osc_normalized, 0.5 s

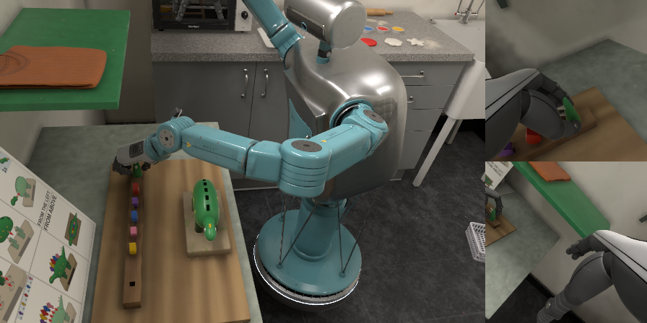R 461 -155 347, 0 0 -100, 100 0 0, 96, tips 15 -12 123, 21 106 124, 4 106 125. L 669 130 64, -4 -42 -91, -100 9 0, 23, tips 15 -28 124, 21 -67 125, 4 -66 125. Base. Camera 643 907 720, -24 -73 -63, -97 25 8

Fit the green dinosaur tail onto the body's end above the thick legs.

[0.000, 0.000, 0.000, 0.000, 0.000, 0.000, -1.00, 0.000, 0.000, 0.000, 0.000, 0.000, 0.000, 0.000, 0.000, 0.000, -0.003, -0.007, -0.021, 0.000, 0.000, 0.000, 0.66, 0.002, -0.006, 0.001, 0.000, 0.022, 0.001, -0.006, 0.010, 0.002, 0.000, 0.000, 0.000]
